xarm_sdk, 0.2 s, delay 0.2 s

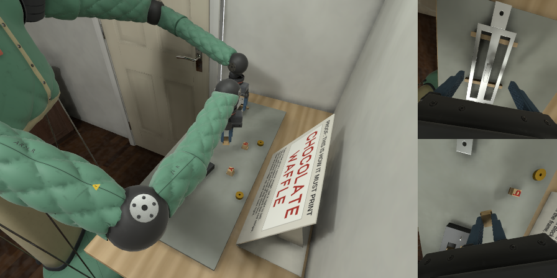R 737 142 90, 3 -1 -100, 100 1 3, 19. L 778 409 71, 0 0 -100, 91 -42 0, 98. Base. Camera 698 -542 709, -3 74 -67, 100 5 1
right.set_servo_cartesian([737.4, 142.1, 90.5, 178.4, 0.8, 90.8])
right.set_gripper_position(146)
left.set_servo_cartesian([778.2, 409.0, 70.9, -179.9, 0.0, 65.4])
left.set_gripper_position(760)
base.move(0.0, 0.0, 0.0)

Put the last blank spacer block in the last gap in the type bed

right.set_servo_cartesian([641.7, 74.3, 90.9, 174.1, 1.4, 67.3])
right.set_gripper_position(100)
left.set_servo_cartesian([777.9, 408.1, 71.7, -179.9, 0.0, 65.4])
base.move(0.1, 0.1, 0.0)
